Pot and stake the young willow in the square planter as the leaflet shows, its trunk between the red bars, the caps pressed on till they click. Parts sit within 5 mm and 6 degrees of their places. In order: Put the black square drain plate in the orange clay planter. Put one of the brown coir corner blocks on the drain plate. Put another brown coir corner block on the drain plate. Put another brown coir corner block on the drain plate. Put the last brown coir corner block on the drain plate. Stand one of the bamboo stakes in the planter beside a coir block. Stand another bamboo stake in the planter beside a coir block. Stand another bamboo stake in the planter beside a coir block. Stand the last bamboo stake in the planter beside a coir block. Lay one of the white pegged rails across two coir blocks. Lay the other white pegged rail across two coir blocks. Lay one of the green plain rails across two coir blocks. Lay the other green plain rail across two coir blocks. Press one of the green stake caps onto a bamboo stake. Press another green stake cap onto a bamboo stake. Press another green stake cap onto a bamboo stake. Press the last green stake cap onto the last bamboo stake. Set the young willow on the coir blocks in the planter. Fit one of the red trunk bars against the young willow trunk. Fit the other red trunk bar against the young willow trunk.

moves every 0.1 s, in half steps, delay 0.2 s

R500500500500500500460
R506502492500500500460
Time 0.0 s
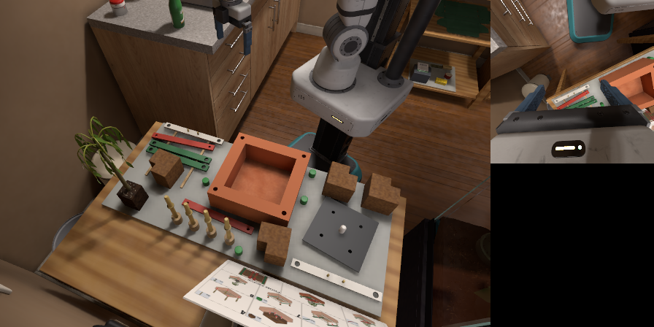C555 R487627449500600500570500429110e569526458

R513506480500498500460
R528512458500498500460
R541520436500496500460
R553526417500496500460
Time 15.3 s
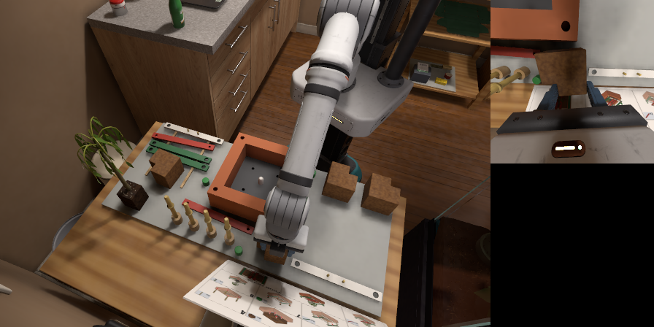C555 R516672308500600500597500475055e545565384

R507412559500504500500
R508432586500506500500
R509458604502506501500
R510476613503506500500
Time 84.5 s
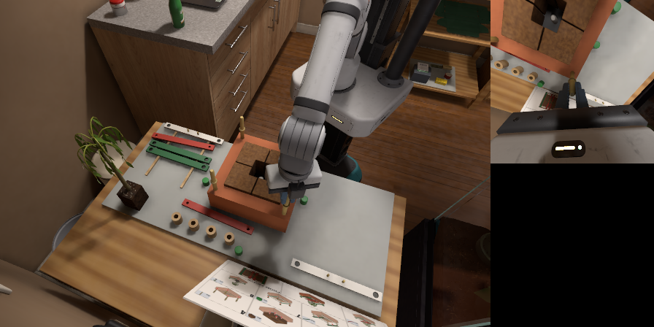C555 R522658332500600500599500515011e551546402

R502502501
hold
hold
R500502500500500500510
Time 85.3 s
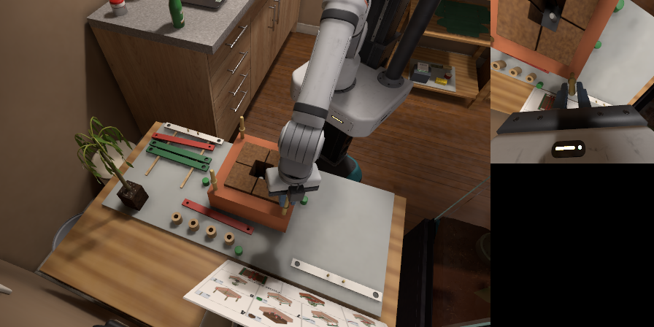C555 R522660332499600500599501515021e551547402

R499480502
R504462495500496500512
R511444486500488500500
R525446469500474500500
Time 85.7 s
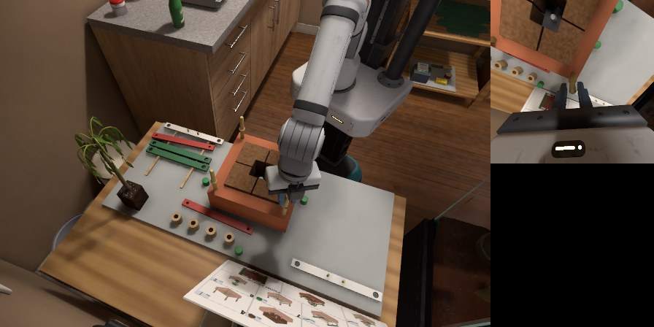C555 R522656332499600500599501515020e552545403

R541466448500456500500
R553496433500442500500
R557520425500436500500
R556538427500436500500
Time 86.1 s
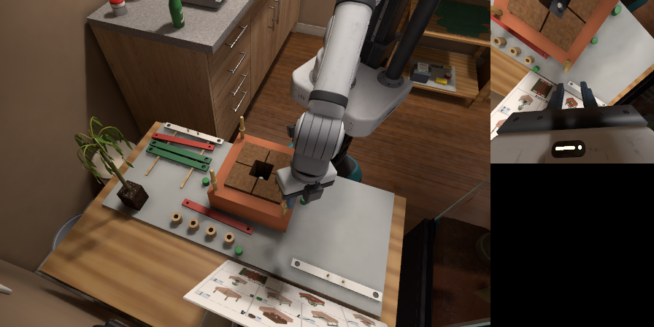C555 R530649322499600500590501543032e555547400

R556548427500438500500
R553558433500442500500
R549568439498448499500
R540580450498456499500
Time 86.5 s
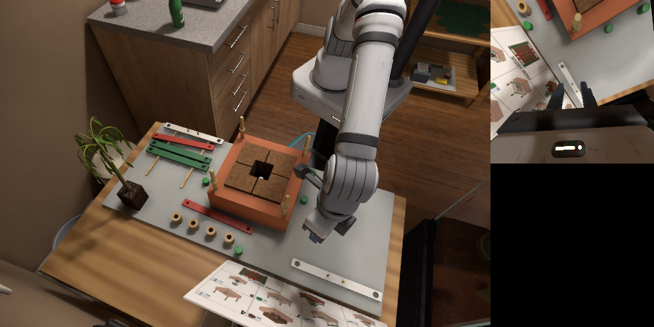C555 R541658307499600500563500578032e559557387

R530588460498466499500
R521584473500476500500
R512574484500486500500
R505556494
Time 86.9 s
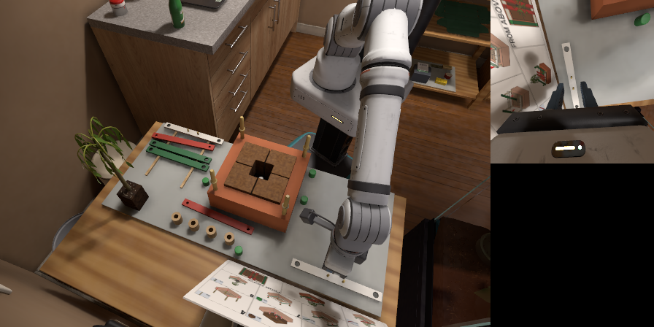C555 R548675298500600500540500591032e561570377

R501538498497498500500
R500518500
R500506500
hold
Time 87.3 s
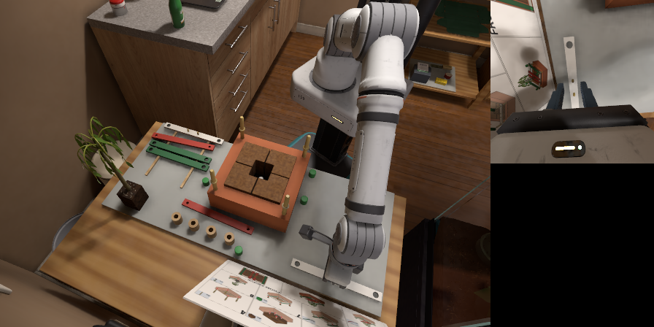C555 R548684297500600500537500593032e561574374

hold
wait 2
R500508503
R500520503501500498500
R502536501
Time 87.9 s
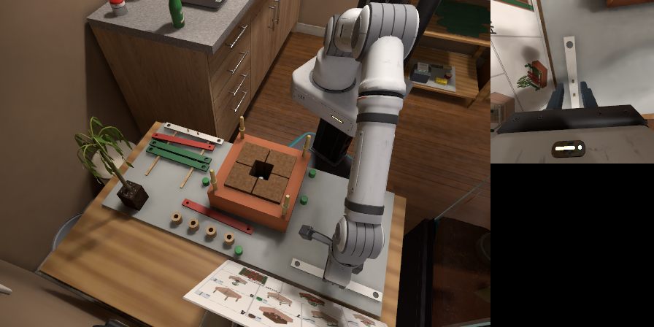C555 R548684297500600499537501593032e561575374

R500544500
R500542500
R500532500
R500524500
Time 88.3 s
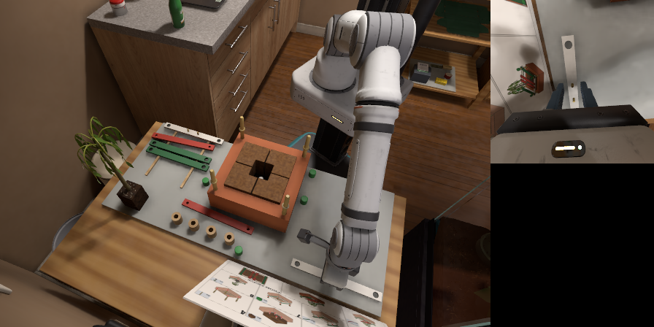C555 R549692297500600500537500593032e560579371

R500516500
R500508500
hold
hold
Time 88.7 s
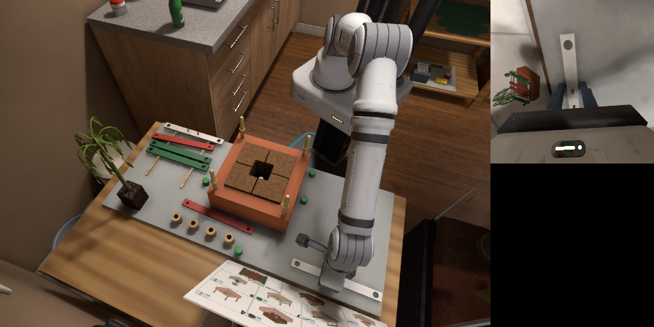C555 R548697297500600500537500593032e560582370

R500500500500502500468
hold
hold
hold
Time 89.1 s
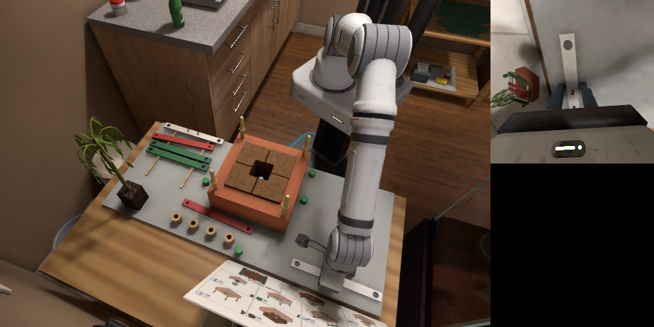C555 R548697297500600500538500592026e560582370

hold
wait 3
R499484502
R500464503
R498434509500504500500
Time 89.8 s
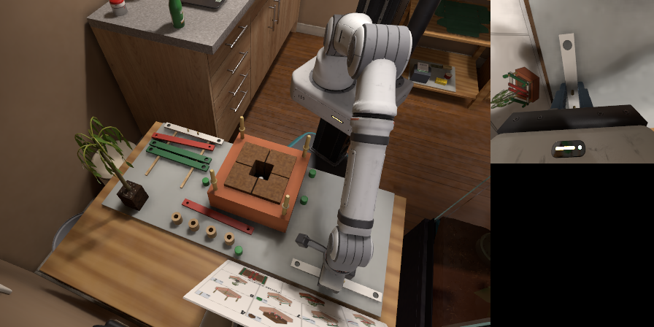C555 R548697297500600500538500592021e560581370

R498410516500510500500
R494398531500522500500
R490396545500532500500
R486404560503542500500
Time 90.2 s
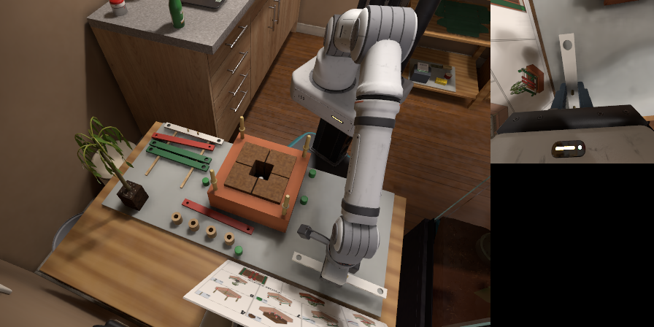C555 R548682300500600499543500590021e561569377

R483412573503548500500
R480426583502556501500
R478434592500564500500
R477444599501568498500
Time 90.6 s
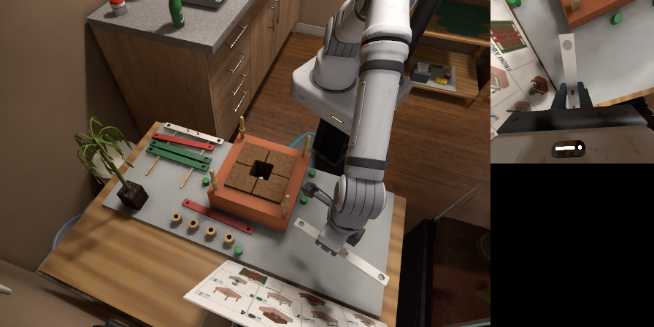C555 R545663313500600500569500573021e560552392

R476452601501570498500
R475460603503572500500
R475464603502572501500
R475470603502570501500
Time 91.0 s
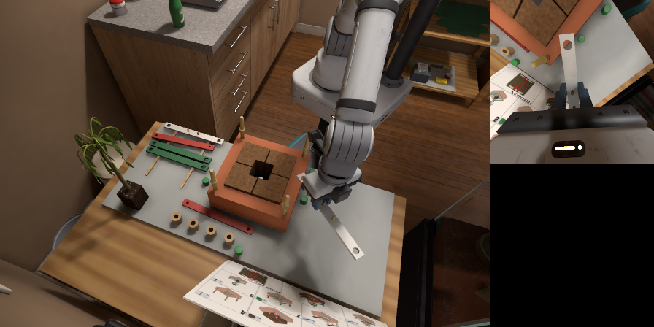C555 R540652333501600499595500532021e560539410

R477476599501568498500
R479490588501562498500
R484502572502550501500
R490514545502532501500
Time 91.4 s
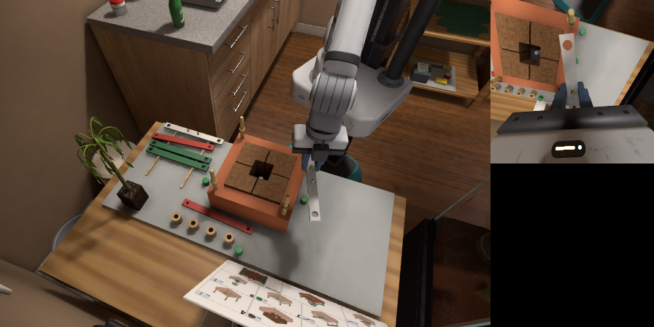C555 R536646354501600499598499482021e561532426

R495518522
R498514506501504498500
hold
hold
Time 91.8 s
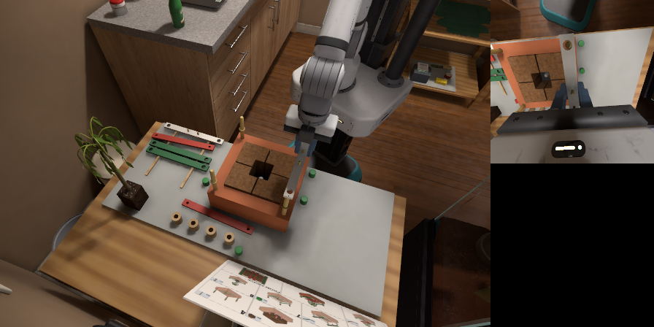C555 R534649363500600500593500464021e561531428

hold
hold
R500508500499500502500
R500514500
R500516500499502502500
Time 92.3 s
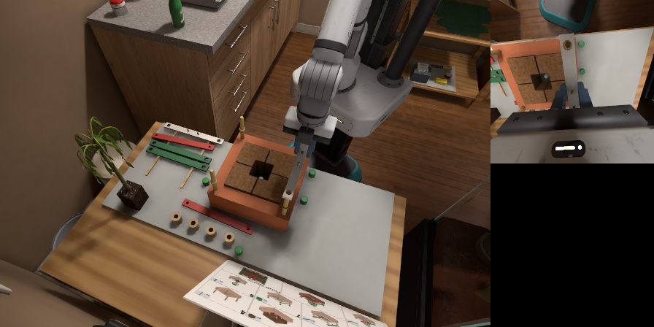C555 R534650363500600500593500463021e561531428

R500516500
R502518501
R500522500
R500530500
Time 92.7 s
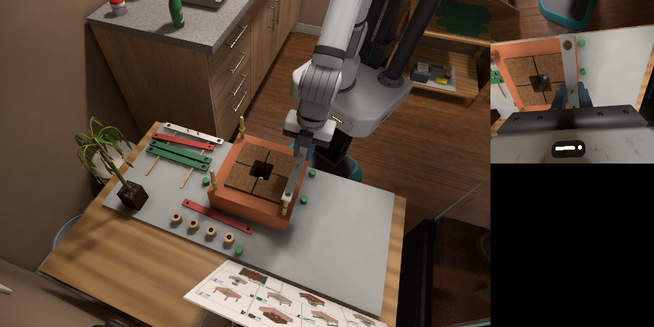C555 R534653363499600499593500462021e560532426

R500538500
R500540500
R500536500
R500526500
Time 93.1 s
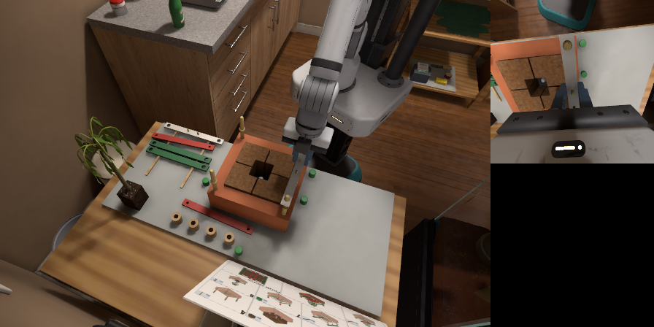C555 R534661363500600499593500462021e558534421

R500516500
R500506500
hold
hold
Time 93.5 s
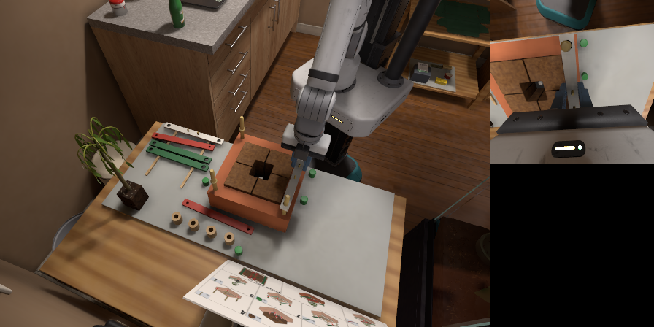C555 R534665362500600499593500462021e557535419

hold
R500500500500500500510
R500500500500500500509
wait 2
R500492500
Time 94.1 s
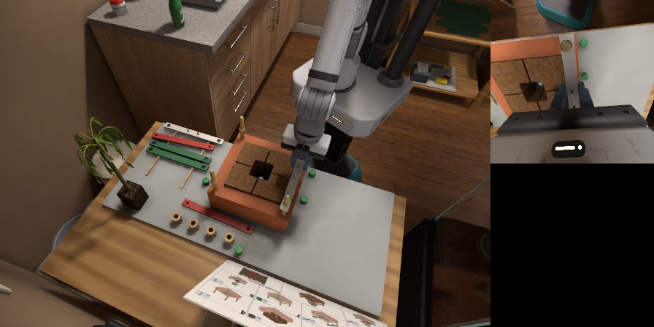C555 R534665362500600499593500462030e557535419

R500478500
R489460507500500500528
R471442520
R447440535
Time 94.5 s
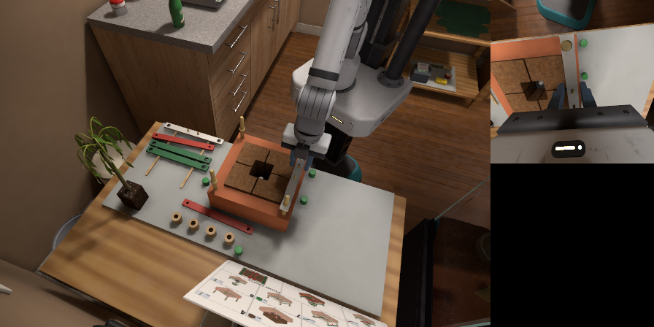C555 R534662362499600499593500462030e558534422

R427450547
R415468555
R409480560
R406488561
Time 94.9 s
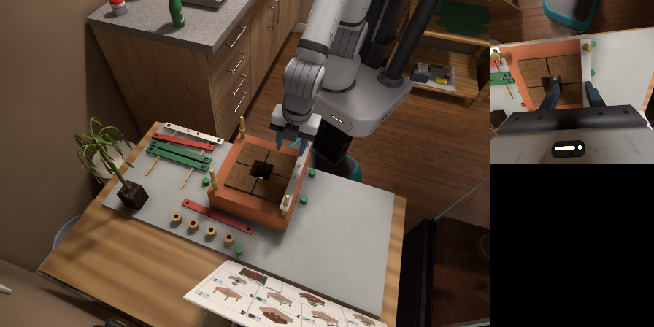C555 R522651370500600499593500462058e557531432

R406494561
R406498561
R405502562
R405504562
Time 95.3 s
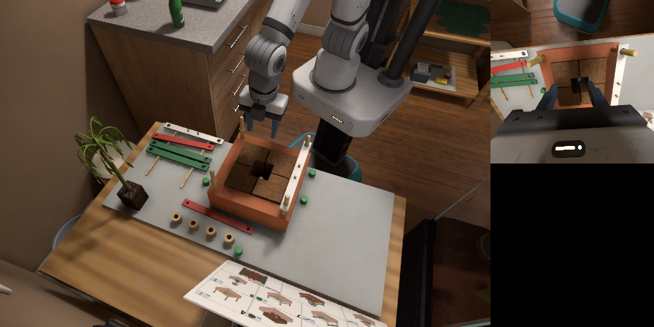C555 R503648383500600499593499462058e551531436

R406508561
R406512561
R406518561502498501500
R407524559
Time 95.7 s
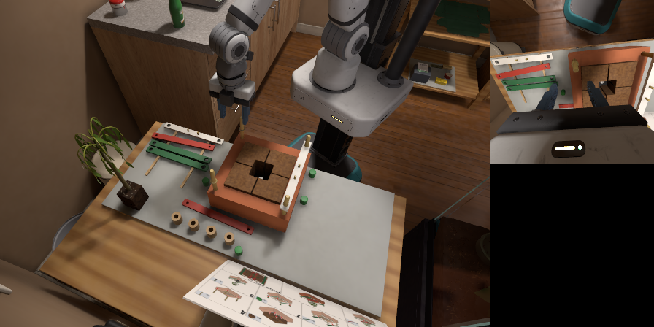C555 R484649396500600499593499462058e542533438

R410530559
R412540556
R416552554
R426568548
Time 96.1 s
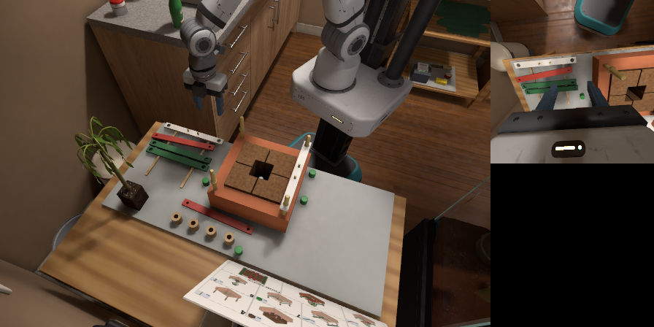C555 R465654408500600499593499463058e529538439

R438580540
R455584528
R472578516
R488564508
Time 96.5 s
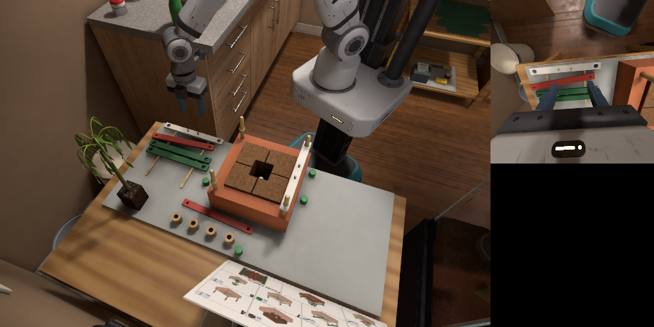C555 R450671418500600499593500463058e514548439

R498542503
R500524500
hold
hold
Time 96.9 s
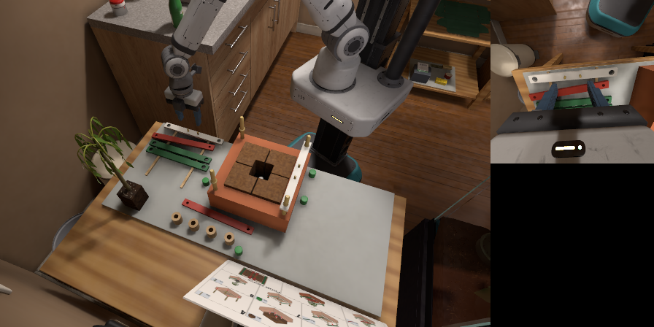C555 R448680420500600500593500463058e508553438

hold
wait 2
R500508500
R502520501
R502536501
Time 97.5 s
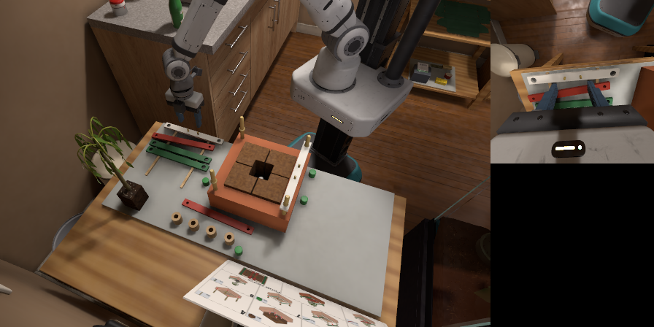C555 R448681419500600500593500463058e507553438

R500544500
R500540500
R500532500
R502524501
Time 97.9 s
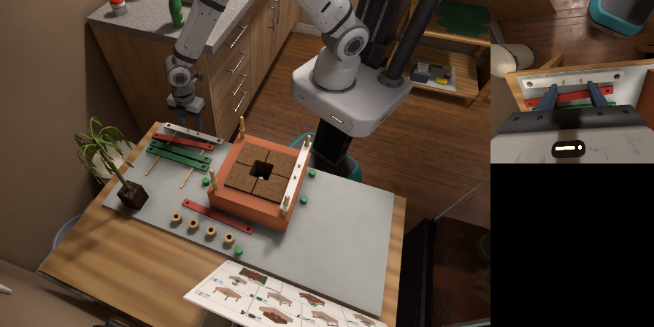C555 R448688419500600500593500463058e503558437

R500518500
hold
R500502500
R500500500503500500460
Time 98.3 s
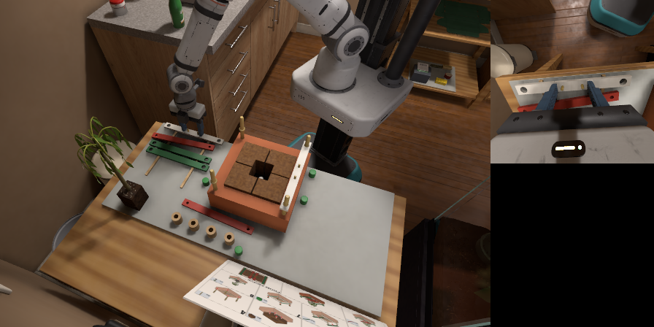C555 R448693419500600500593500463058e501560436

R500500500503500500460
R500500500500500500460
R502498501500500500460
R502498501500500500490
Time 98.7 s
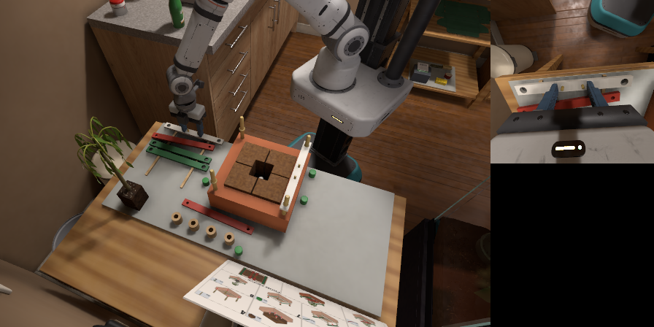C555 R448693419500600501593500463047e501560436

R500500500500500500490
R500500500500500500490
hold
hold
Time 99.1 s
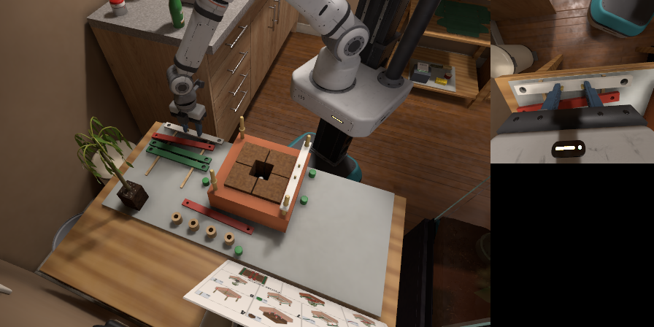C555 R449693420500600501593500463045e501560436

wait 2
R500486500
R501468498500502500500
R505442494500508500500
R513420487500514500500
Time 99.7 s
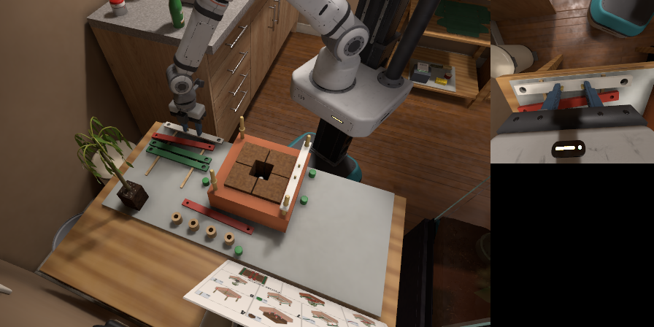C555 R449690419500600501593500463045e503558436

R523408475500526500500
R533408462500538500500
R540414450498550499500
R545420444498556499500
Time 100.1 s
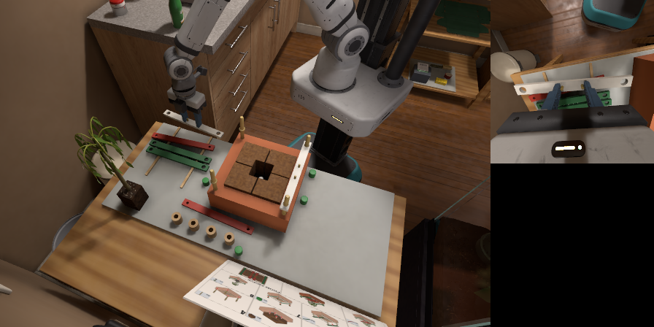C555 R453673414499600501585501447045e514548436

R551430439500562500500
R554438435500566500500
R554446435498566499500
R554452435498566499500
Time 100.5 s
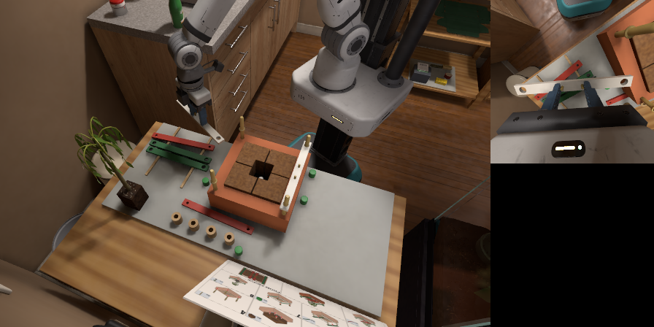C555 R463658402499600501554501416045e527540434

R554456435500568497500
R552460434500568497500
R551464436500566500500
R551472439500564500500
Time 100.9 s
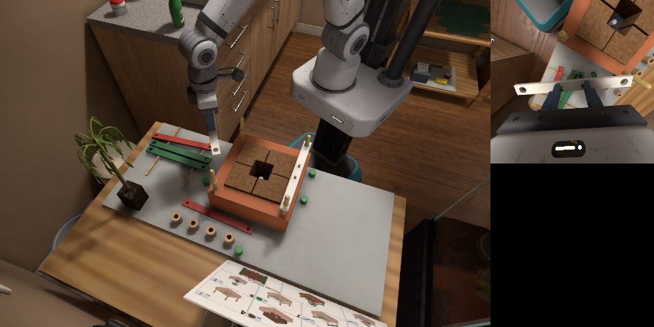C555 R474648388500600501508500400045e536537432

R546486445500556500500
R535500456498544499500
R521512473498528499500
R510516487498514499500
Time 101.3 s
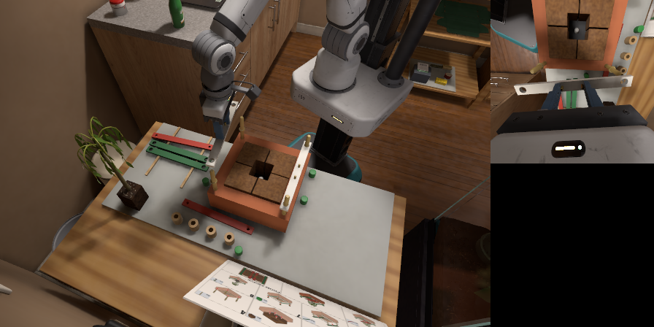C555 R483645377500600501469501405045e541536429

hold
R500504500
hold
hold
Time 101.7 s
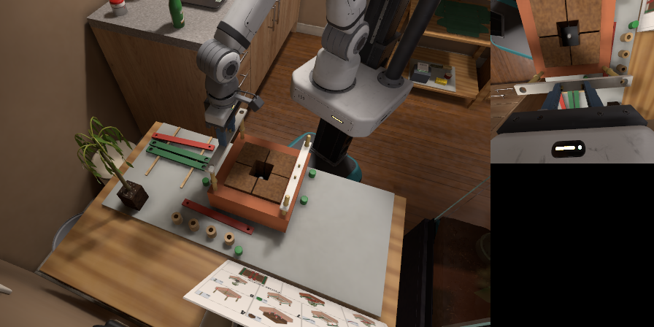C555 R484647375501600500463500407045e540537427

hold
R500506500502500501500
R500514500
R500518500
R500516500
R500516500
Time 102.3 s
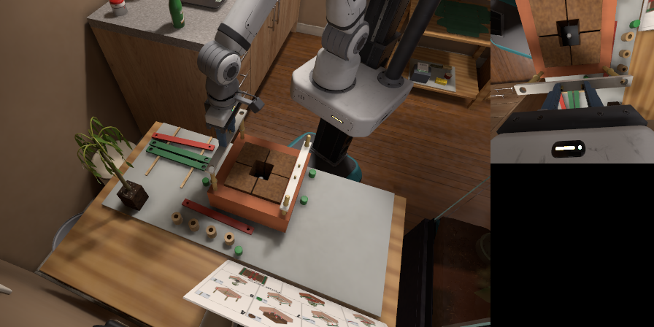C555 R484649375500600501463501407045e539537426

R500522500
R500532500
R500538500
R500540500
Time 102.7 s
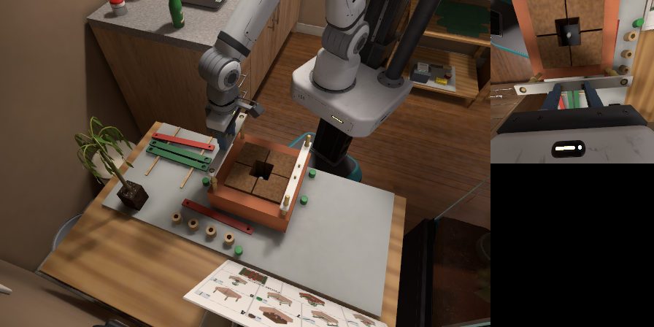C555 R484653375500600501463501407045e537539425

R500534500
R500526503
R500516500
R500508500
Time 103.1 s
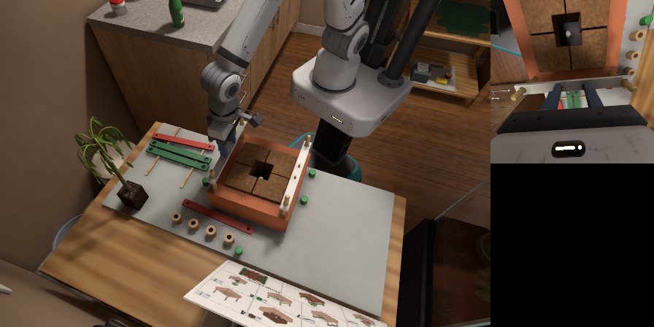C555 R484661375500600501463501407045e534541422

hold
hold
hold
R500500500500500500510
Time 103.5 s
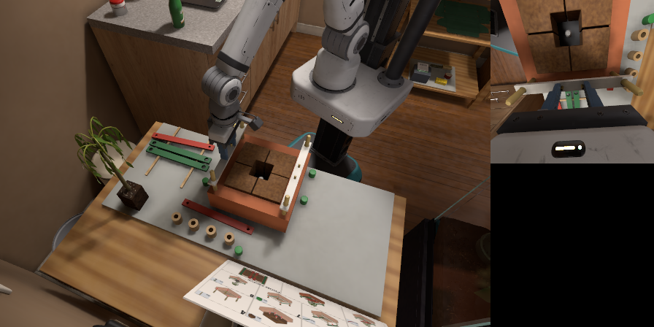C555 R484663375500600500463500407045e534542421

hold
hold
hold
R500500500
hold
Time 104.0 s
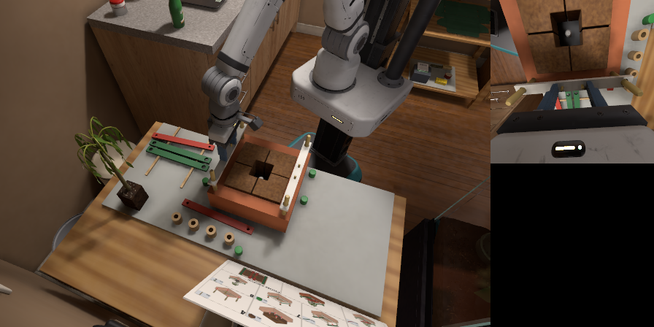C555 R484663375500600500463500407055e534542421

R500492500
R500476500
R485464506500500500460
R460462515500500500460
R432480525500500500460
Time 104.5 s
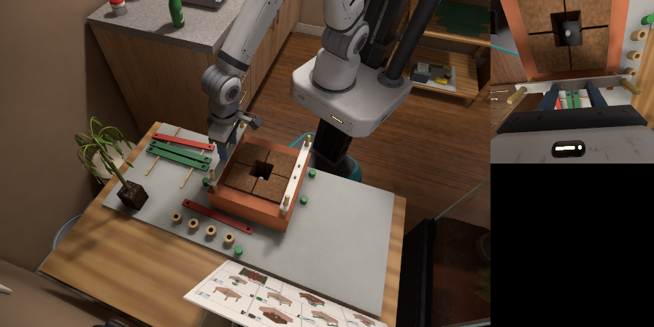C555 R484660375500600500463500407055e535540423

R408504532500500500460
R399526534500500500466
R396540535
R403552533
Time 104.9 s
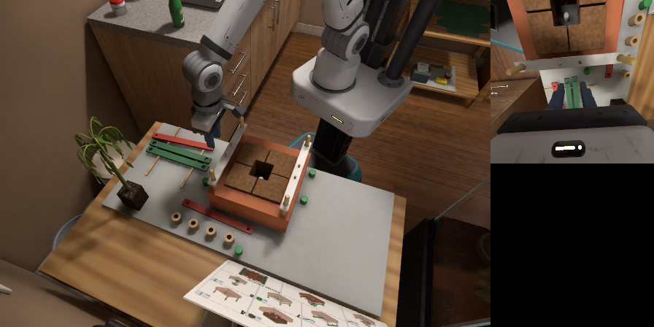C555 R469657381500600500463500407021e526544425

R410564530
R429574525
R454576517
R477564507
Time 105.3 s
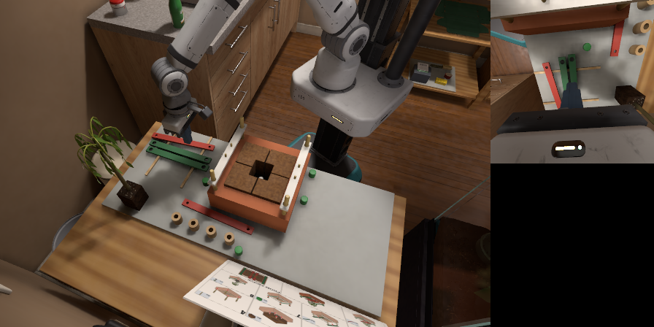C555 R449669387501600500463500407000e511555424

R489544501
R496524502
hold
hold
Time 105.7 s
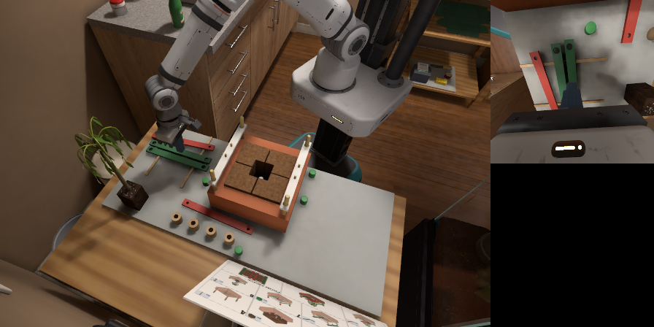C555 R444681389500600500463500407000e506562422

hold
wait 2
R501514498
R501532498
R503548500
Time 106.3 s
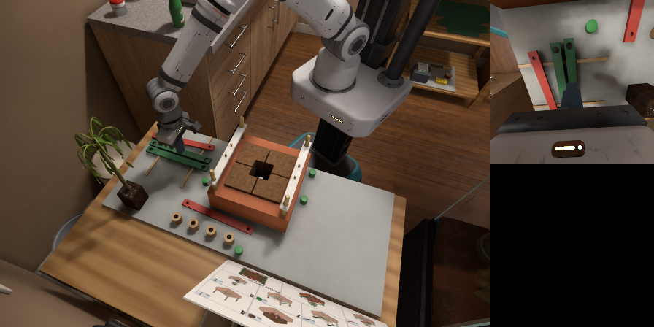C555 R444682389500600500463500407000e506562422

R503550500
R503542500
R498530499
R496516492
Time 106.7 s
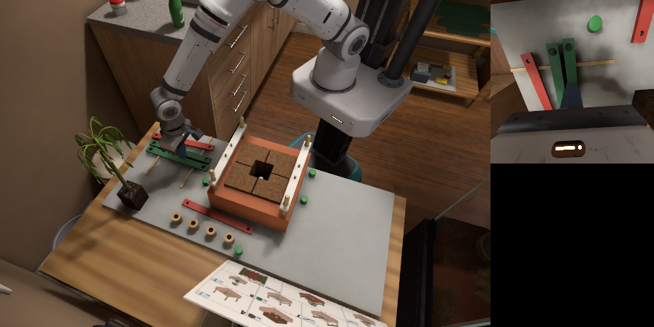C555 R445691389500600500463500407000e502567420

R494510485
R492506478
R492506478
R495506483
